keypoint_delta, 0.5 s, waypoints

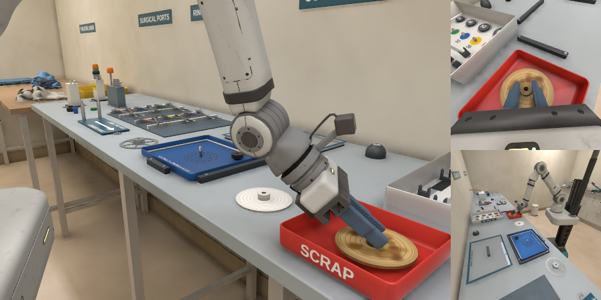R 211 261 445, 73 65 -21, -28 0 -96, 23. Camera 294, 0 29 96, 100 1 0

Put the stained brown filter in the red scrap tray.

R500508500505498514496498485
